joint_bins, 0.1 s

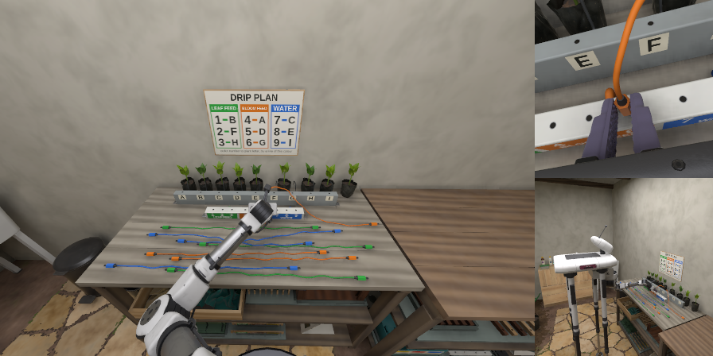R joints -61 56 82 114 -26 -72 -45, 852 17 869, 77 -2 -63, -2 -100 1, 15. Torso joints 625. Base. Head 0 34. Camera 257 0 1435, 83 0 -56, 0 -100 0

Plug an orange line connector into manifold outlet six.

128 127 129 128 129 129 128 0 128 128 128 128 128 128
